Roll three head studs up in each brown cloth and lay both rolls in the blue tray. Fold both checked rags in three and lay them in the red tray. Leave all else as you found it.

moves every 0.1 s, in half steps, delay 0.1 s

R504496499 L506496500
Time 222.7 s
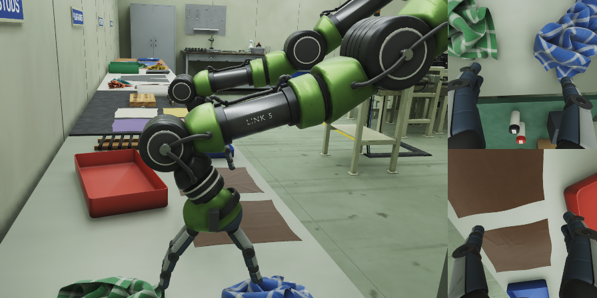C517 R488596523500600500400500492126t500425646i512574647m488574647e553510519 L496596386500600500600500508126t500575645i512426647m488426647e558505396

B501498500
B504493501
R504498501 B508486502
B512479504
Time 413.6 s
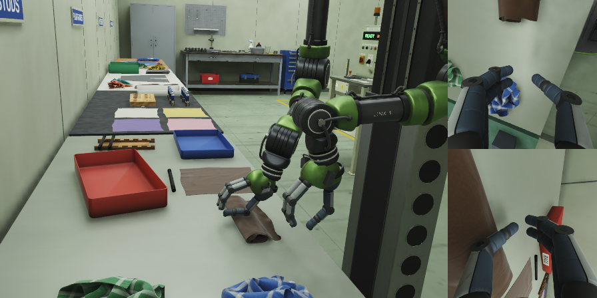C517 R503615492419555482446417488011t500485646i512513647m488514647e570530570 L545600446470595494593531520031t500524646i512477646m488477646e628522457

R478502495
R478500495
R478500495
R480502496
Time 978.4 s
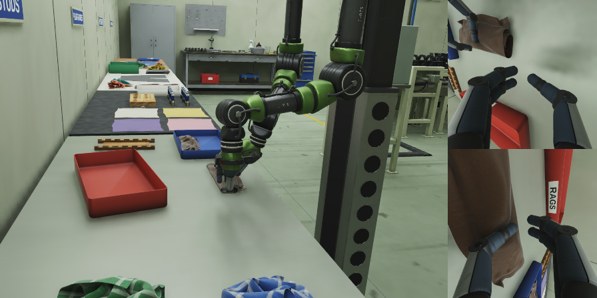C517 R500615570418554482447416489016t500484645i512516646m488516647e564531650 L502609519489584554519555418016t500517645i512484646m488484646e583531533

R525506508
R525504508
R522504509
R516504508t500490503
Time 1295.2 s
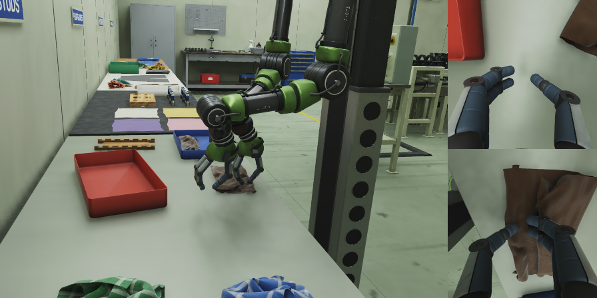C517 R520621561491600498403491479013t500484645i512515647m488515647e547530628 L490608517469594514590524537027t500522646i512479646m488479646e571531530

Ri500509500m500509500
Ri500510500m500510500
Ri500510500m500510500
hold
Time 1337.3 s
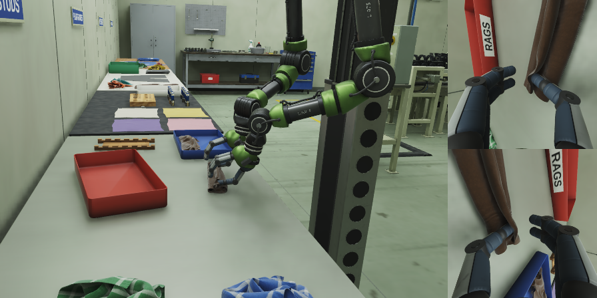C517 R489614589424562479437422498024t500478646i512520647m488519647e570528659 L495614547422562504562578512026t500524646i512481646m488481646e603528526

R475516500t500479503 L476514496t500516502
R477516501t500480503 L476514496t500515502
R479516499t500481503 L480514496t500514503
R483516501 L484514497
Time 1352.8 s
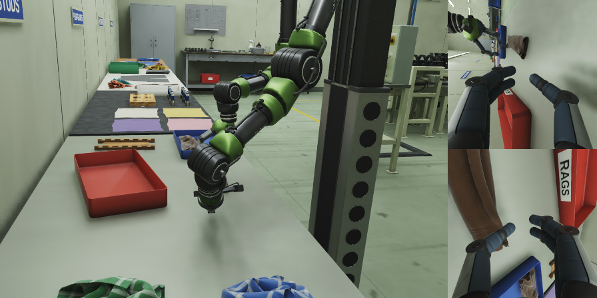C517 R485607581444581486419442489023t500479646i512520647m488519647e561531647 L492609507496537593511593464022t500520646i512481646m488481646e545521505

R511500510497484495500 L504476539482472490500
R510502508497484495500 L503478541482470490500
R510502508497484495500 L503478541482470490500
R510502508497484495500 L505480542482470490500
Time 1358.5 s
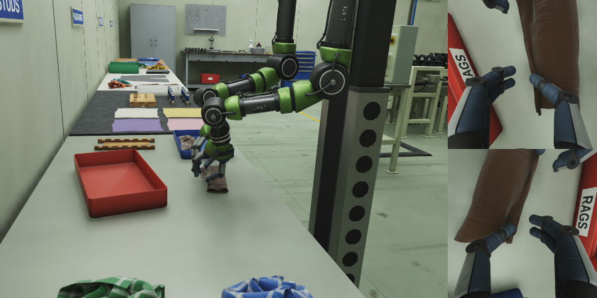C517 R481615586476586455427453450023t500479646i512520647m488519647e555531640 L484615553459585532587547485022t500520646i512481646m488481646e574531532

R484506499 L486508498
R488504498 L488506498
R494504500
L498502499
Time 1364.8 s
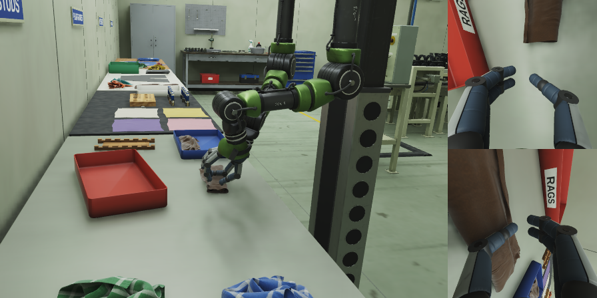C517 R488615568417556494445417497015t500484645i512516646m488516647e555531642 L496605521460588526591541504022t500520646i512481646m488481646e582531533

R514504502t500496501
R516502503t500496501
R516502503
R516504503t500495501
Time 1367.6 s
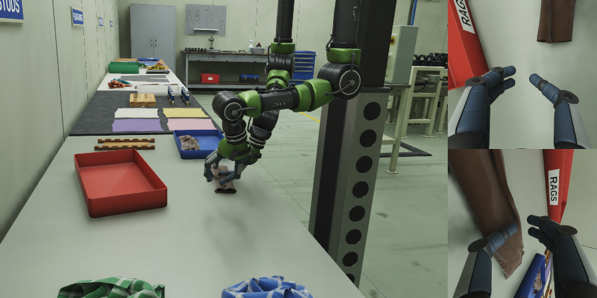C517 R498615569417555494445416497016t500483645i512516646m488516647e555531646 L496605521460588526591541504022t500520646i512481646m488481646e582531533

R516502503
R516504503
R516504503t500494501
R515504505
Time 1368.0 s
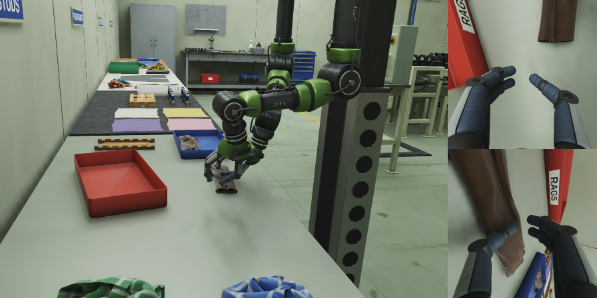C517 R500615569417555494445416497016t500483645i512516646m488516647e555531647 L496605521460588526591541504022t500520646i512481646m488481646e582531533

R515502505
R515502505
R516504503t500494502
R513504504
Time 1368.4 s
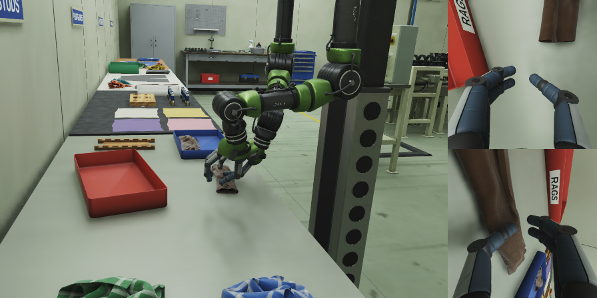C517 R502615569416555494445416497016t500483645i512516646m488516647e555531647 L496605521460588526591541504022t500520646i512481646m488481646e582531533

hold
hold
Rt500493502
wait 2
R503496503t500484501i500508500m500508500 Lt500508500i500492501m500492501
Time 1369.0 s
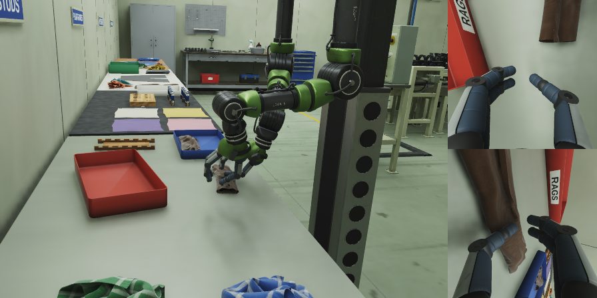C517 R503615569416555494446416497016t500483645i512516646m488516647e555531648 L496605521460588526591541504022t500520646i512481646m488481646e582531533

R503490503t500473500i500516500m500516500 L501498503t500516500i500484501m500484501
R505480504t500462498i500523500m500523500 L503498505t500523500i500477500m500477500
R504476506501500498500t500453495i500526500m500526499 L503498509t500524500i500475500m500475500
R503476509500498494500t500453494i500521500m500520500 L506500515i500482499
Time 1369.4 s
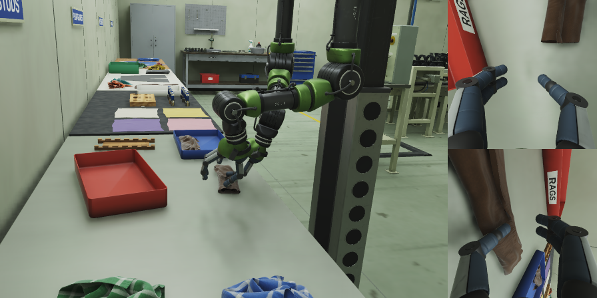C517 R503611569416555494445416497057t500464644i512538647m488538647e555531649 L496605521460588526591541504066t500543646i512459647m488459647e582531533

R499478515500496487500t500459494 L506500519
R494480530496492480500t500465494 L506500525499496497500
R491482547496488473500i500502500 L506498532496492492500
R485480565494486468500 L509498543493488489500
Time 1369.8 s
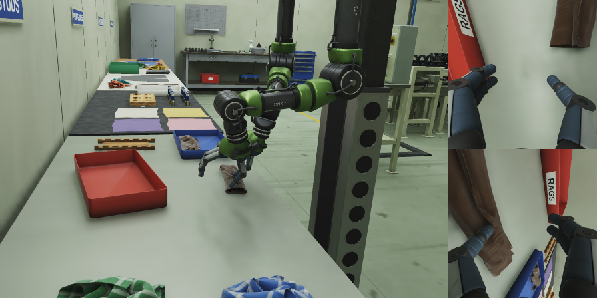C517 R502608571421561491439421497095t500438643i512550647m488549647e557530652 L497605524460588525592540504084t500551646i512450646m488450647e584531534

R483480577494486466500t500489497 L510500552491486489500
R483480585492486466500t500498500 L514502559491484489500
R483480585492486468500t500507503 L515502562491484489500
R484484579490486467500t500516505 L515504562491486489500
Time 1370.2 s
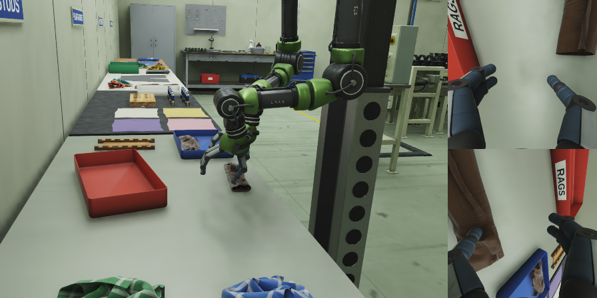C517 R500605582435574484426433494108t500425640i512551647m488550647e565528660 L498605532464592518593535510085t500551646i512449646m488450647e585531533

R486490573490486467500t500520505 L514504559492488487500
R489494566490488467500t500517503 L513508557492488487500
R489496564490490465500 L512510554492490485500
R489498564490490465500 L512516554493490483500
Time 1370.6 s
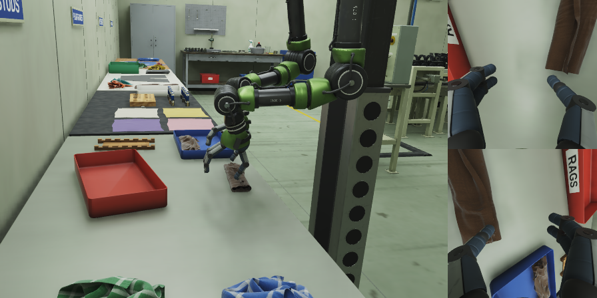C517 R498604593450583475416447492087t500446645i512551647m488550647e575527658 L500606541469595511595529515085t500551646i512449646m488450647e585531532

R489498564489490465500 L512518554493490483500
R492498563489490465500 L510520552491492482500
R493498561490492465500 L511522550492492485500
R493498553491492470500 L509520543494492487500
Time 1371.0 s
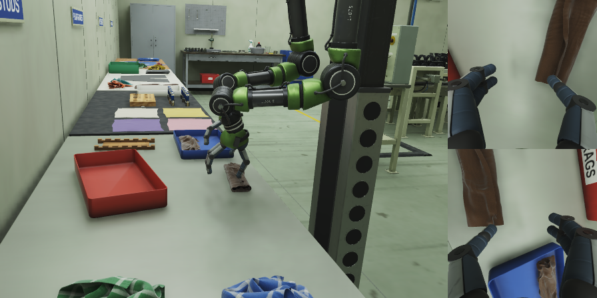C517 R497604603469589468407464489085t500448645i512551647m488550647e577528649 L502609549478597505596521519085t500551646i512449646m488450647e581531531

R494498542493494477500 L508516534495494490500
R498498527497496484500 L505510523
R499498515 L504504512499498496500
hold
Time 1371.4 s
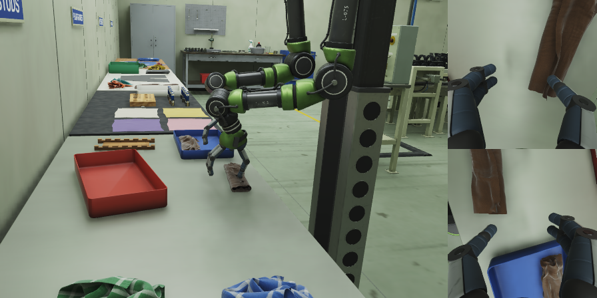C517 R496604609481591464404475488085t500448645i512551647m488550647e572529643 L503612554483599502596516521085t500551646i512449646m488450647e577531532

L504500501
R502498501500500500500
hold
hold
hold
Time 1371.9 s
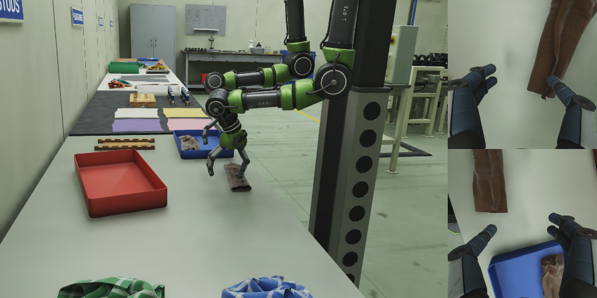C517 R496604610482591464404476487085t500448645i512551647m488550647e572529643 L503612554484599502596515522085t500551646i512449646m488450647e577531532

hold
L503500499
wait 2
L514500502498500499500
L525500506
L541502511497502497500
L549504516497502495500
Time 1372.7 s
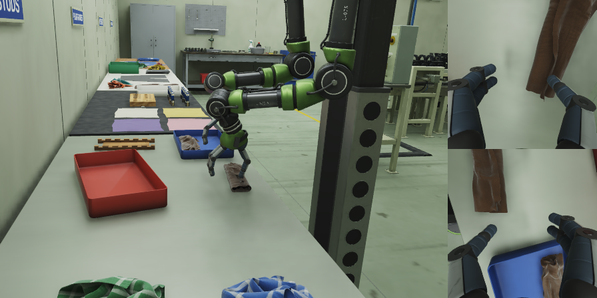C517 R496604610482591464404476487085t500448645i512551647m488550647e572529643 L505612555484599501597515521085t500551646i512449646m488450647e579531532

L547506516496502494500
L542508514496504492500
L530516510497504491500
L518522508498506487500
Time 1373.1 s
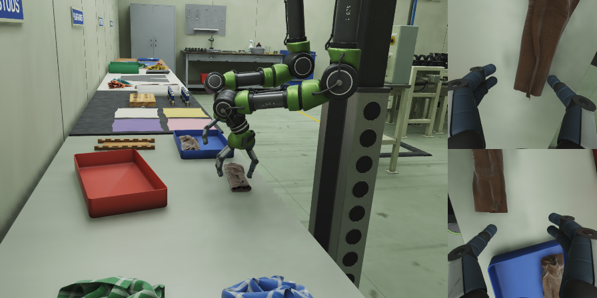C517 R496604610482591464404476487085t500448645i512551647m488550647e572529643 L512613557487599500597513520085t500551646i512449646m488450647e581531531

L511528506499506485500
L505530504501506485500
L504528501500504487500
L502524501501502490500
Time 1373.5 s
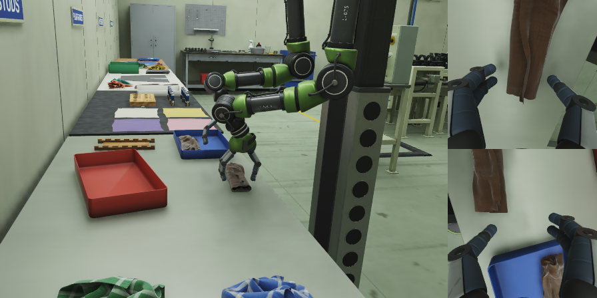C517 R496604610482591464404476487085t500448645i512551647m488550647e572529643 L514617558494600499598506517085t500551646i512449646m488450647e578531532

L503516499
L502512501501500496500
hold
hold
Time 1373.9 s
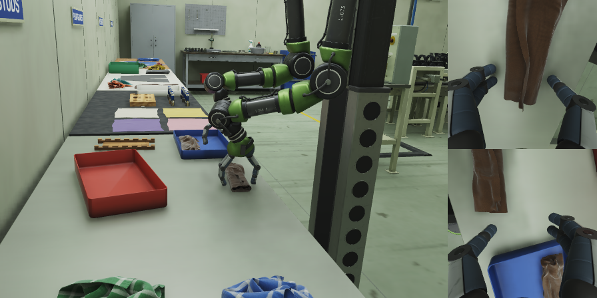C517 R496604610482591464404476487085t500448645i512551647m488550647e572529643 L514620558499600500599501516085t500551646i512449646m488450647e574531533

hold
hold
L501498498t500497499i500505500m500503499
Lt500489499i500513500m500511499
L498498499t500489500m500512500
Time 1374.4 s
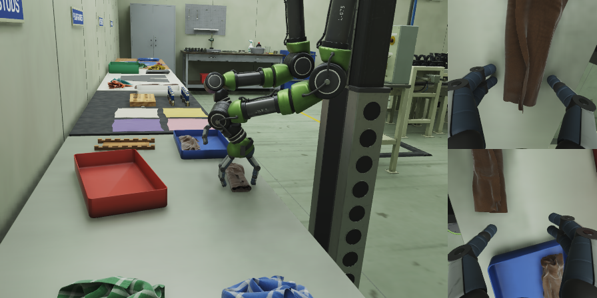C517 R496604610482591464404476487085t500448645i512551647m488550647e572529643 L514621558499600500599501516083t500551646i512450646m488450647e574531533

L498500499t500488500i500512500m500512500
L498500499t500497500i500502500m500502500
L498500499t500496500i500503500m500503500
Lt500499500i500500501m500500501
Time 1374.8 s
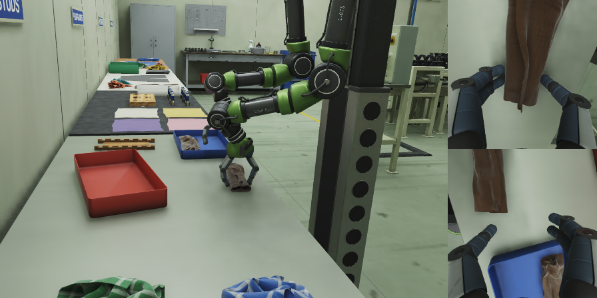C517 R496604610482591464404476487085t500448645i512551647m488550647e572529643 L514621558499600500599501516058t500538645i512463646m488463646e573531533

L498498499t500496500i500503500m500503500
L498498499m500503500
Lt500496499i500503499
L498500499i500503500m500503500
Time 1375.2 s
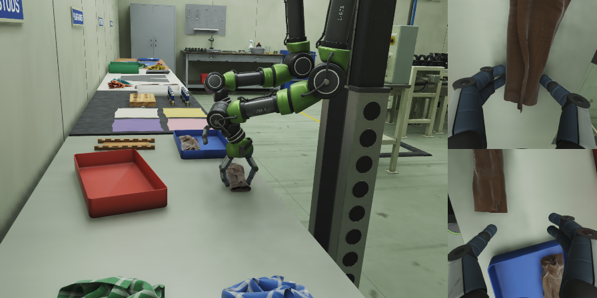C517 R496604610482591464404476487085t500448645i512551647m488550647e572529643 L513621557499600500599501516055t500536646i512465647m488464647e573531533

L498500499t500497500
Lt500497500i500503500m500503500
Lt500497500
Lt500497500i500502500m500502500
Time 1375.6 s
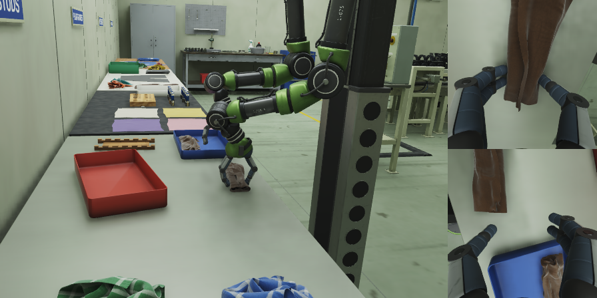C517 R496604610482591464404476487085t500448645i512551647m488550647e572529643 L513621557499600500599501516049t500534645i512468646m488467647e572531533

hold
Lt500498500
hold
Lt500499500
hold
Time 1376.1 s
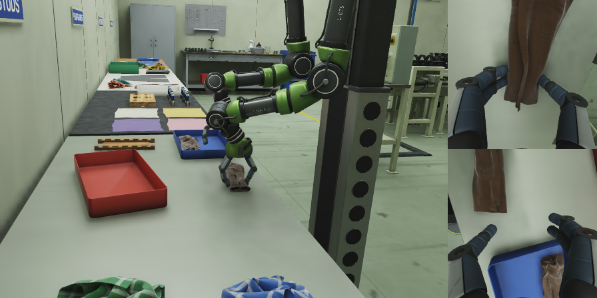C517 R496604610482591464404476487085t500448645i512551647m488550647e572529643 L513621557499600500599501516047t500533645i512469646m488468647e572531533

hold
Lt500497500i500502500m500502500
Lm500503500
Lt500496500
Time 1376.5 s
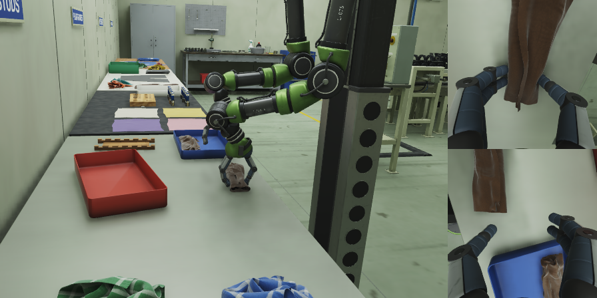C517 R496604610482591464404476487085t500448645i512551647m488550647e572529643 L513621557499600500599501516047t500532645i512469647m488468647e572531533

Li500502499m500503499
Lt500496499i500503499m500503499
hold
hold
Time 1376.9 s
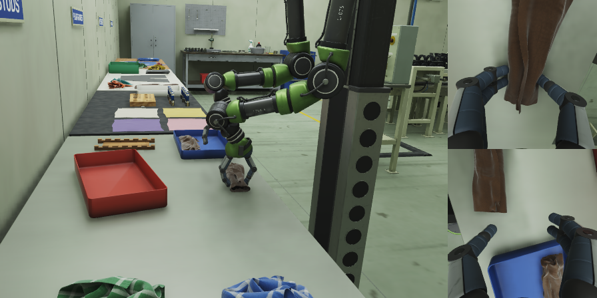C517 R496604610482591464404476487085t500448645i512551647m488550647e572529643 L513621557499600500599501516045t500531645i512470646m488469647e572531533

hold
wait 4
L506498500500494500500
L513498500500490500500
L522498503500482500500
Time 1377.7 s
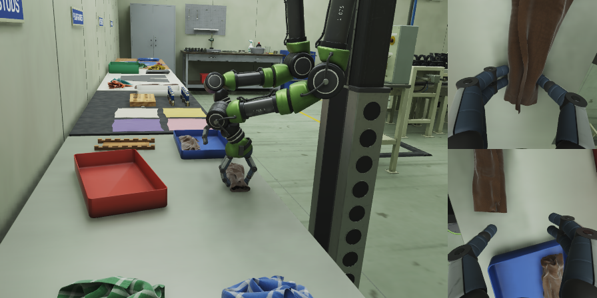C517 R496604610482591464404476487085t500448645i512551647m488550647e572529643 L513621557499600500598501518045t500531645i512470646m488469646e573531533

L528498503500476500500
L534500507500472500500
L534500507500470500500
L533500509500470500500m500503500
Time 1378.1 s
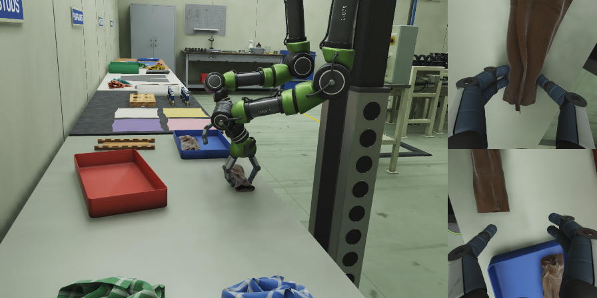C517 R496604610482591464404476487085t500448645i512551647m488550647e572529643 L517620558499600499596501529044t500531645i512470646m488469646e576531532

L533500509500470500500
L530500510500470500500
L532500513500470500500
L529500514502470501500
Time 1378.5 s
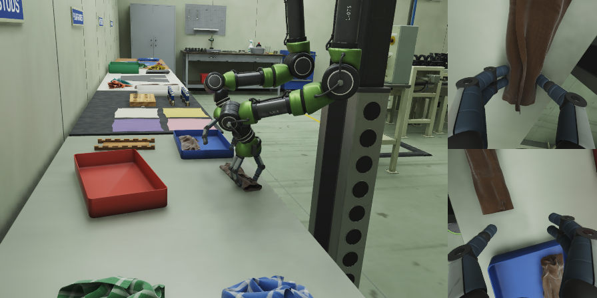C517 R496604610482591464404476487085t500448645i512551647m488550647e572529643 L522620560499600499589501546044t500530645i512470646m488469647e583531530

L529500514502470501500
L529500516502468501500
L529500516500468500500
L526500517500468500500
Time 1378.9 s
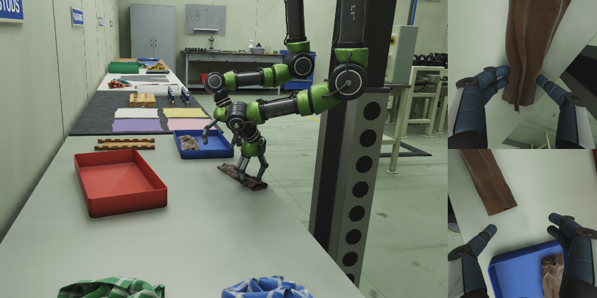C517 R496604610482591464404476487085t500448645i512551647m488550647e572529643 L525620562499600499581501558044t500530645i512470646m488469647e587531529

L525500519501470498500
L525500521501470498500
L525500521502470501500
L525500521502470501500
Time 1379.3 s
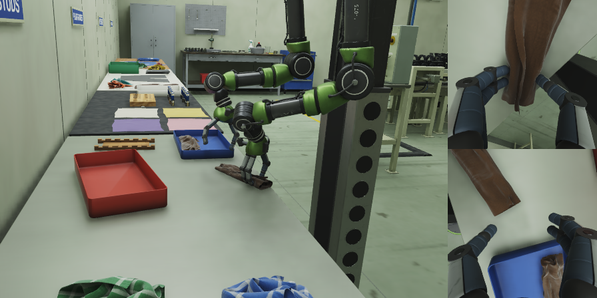C517 R496604610482591464404476487085t500448645i512551647m488550647e572529643 L529620565500600499570501571043t500530645i512470646m488469647e591530527

L522500522502470501500
L519500519500474500500
L516502516500480500500
L511502512500486500500
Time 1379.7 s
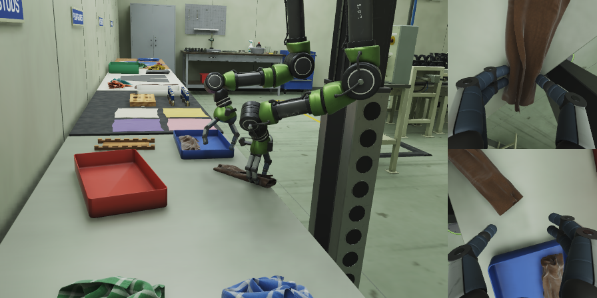C517 R496604610482591464404476487085t500448645i512551647m488550647e572529643 L533620568500600499558501582043t500530645i512470646m488470647e595529525

L506500506
hold
hold
hold
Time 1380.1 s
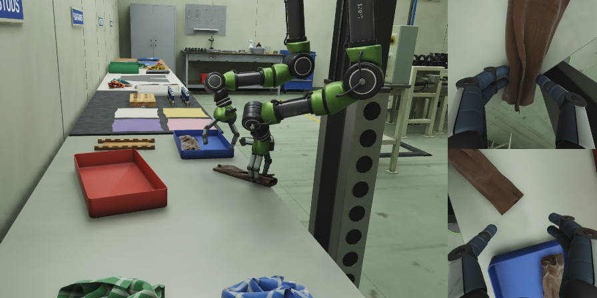C517 R496604610482591464404476487085t500448645i512551647m488550647e572529643 L533620569500600499555501584043t500530645i512470646m488470647e596529524

hold
L505502504500496500500i500502500
L508502509502492501500
L512502515502484501500
L515502520502478501500
L517502525502472501500
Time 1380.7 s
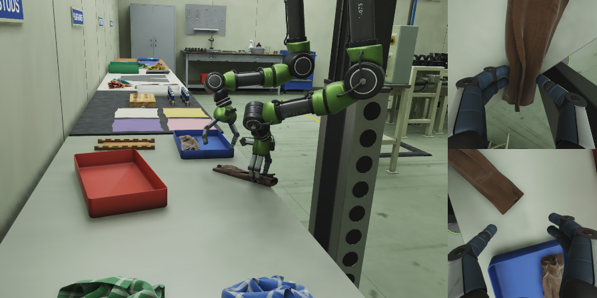C517 R496604610482591464404476487085t500448645i512551647m488550647e572529643 L534620570500600499552501585043t500530645i512470646m488470647e597529523

L518502527500470500500
L518502527500470500500
L518502527500470500500
L518502527502470501500
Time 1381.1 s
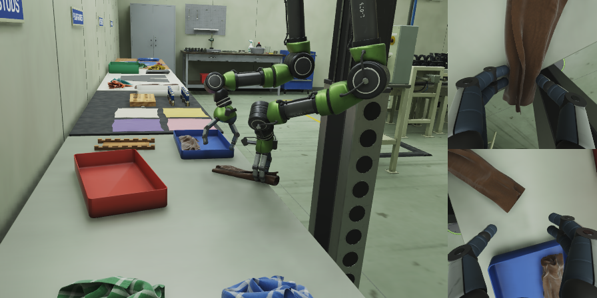C517 R496604610482591464404476487085t500448645i512551647m488550647e572529643 L537621574499600499537501593044t500530645i512470646m488469647e599528520

L517502527502470501500
L516500528503470499500
L516500528503470499500
L515500530502470501500
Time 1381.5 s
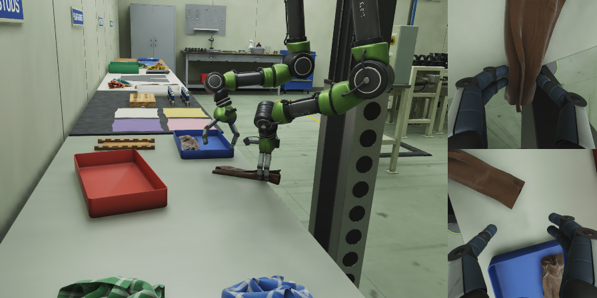C517 R496604610482591464404476487085t500448645i512551647m488550647e572529643 L538621578499600499524501597044t500530645i512470646m488470647e599528517

R502500501 L513502532500470500500
L513502532500470500500
L510500533500470500500
L510500533502470501500
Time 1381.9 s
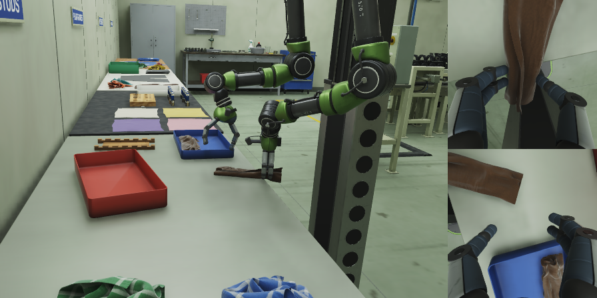C517 R496604610482591464404476487085t500448645i512551647m488550647e572529643 L540621582500600499508501600044t500530645i512469646m488470647e598527514

L510500535502470501500
L508500534502470501500
L508500534500472500500
L505500529500476500500
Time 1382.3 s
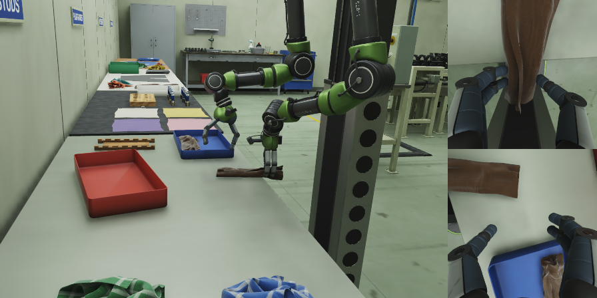C517 R496604610482591464404476487085t500448645i512551647m488550647e572529643 L542621588500600499489501599044t500530645i512469646m488470647e595528512

L504500525502480501500
hold
hold
hold
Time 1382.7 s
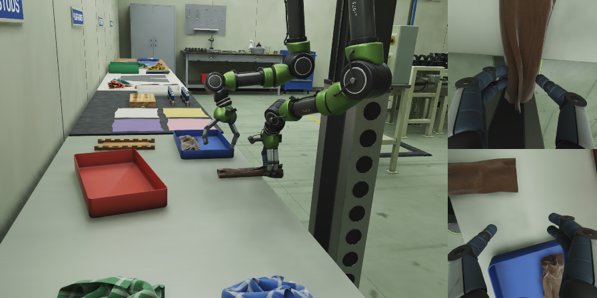C517 R496604610482591464404476487085t500448645i512551647m488550647e572529643 L542621591500600499480501598044t500530645i512469646m488471647e593528512

hold
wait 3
Lt500501500i500501500m500498500
Lt500508500i500494500m500492500
Lt500512500i500490500m500488500
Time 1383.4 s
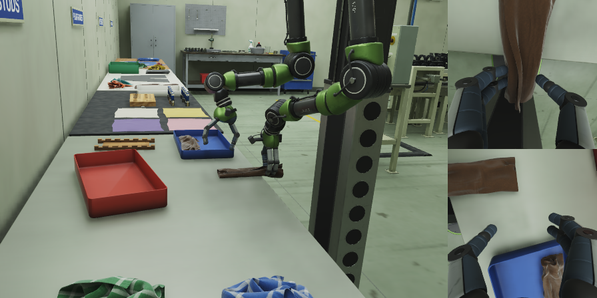C517 R496604610482591464404476487085t500448645i512551647m488550647e572529643 L542621591500600500479500598047t500532645i512468646m488469647e593528512

Li500490500
Lt500506500i500494500
Lm500497500
hold
hold
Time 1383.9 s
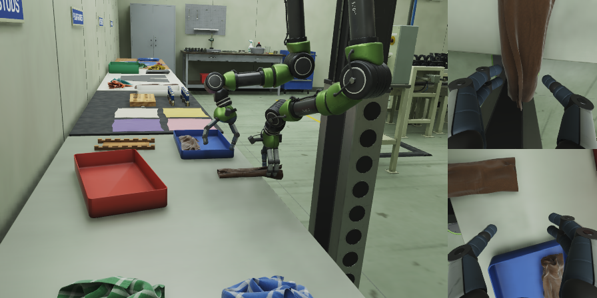C517 R496604610482591464404476487085t500448645i512551647m488550647e572529643 L542621591500600500479500598067t500543645i512459646m488458647e593528512

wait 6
L502504501
L502508501
L502514501
L502518501
L502522501
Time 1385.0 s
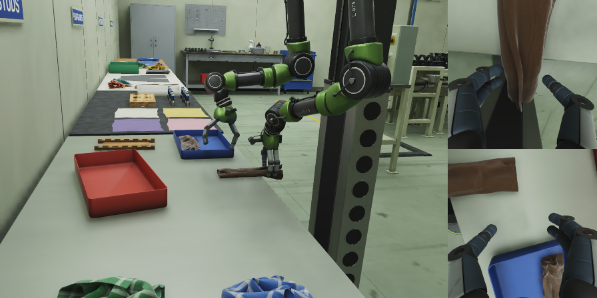C517 R496604610482591464404476487085t500448645i512551647m488550647e572529643 L542622591500600500479500598067t500543645i512459646m488458647e592528512

L502522501
L502522501
L500522500
L500522500
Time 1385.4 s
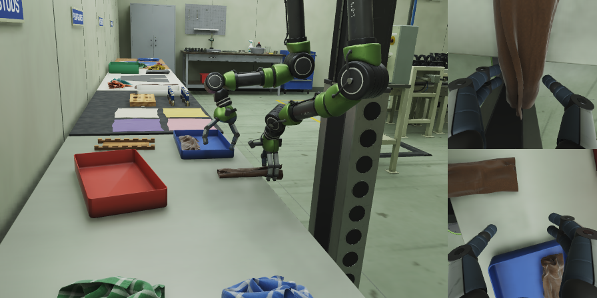C517 R496604610482591464404476487085t500448645i512551647m488550647e572529643 L543625591500600500479500598067t500543645i512459646m488458647e591528513

L502522501
L502520501
L502516501
hold
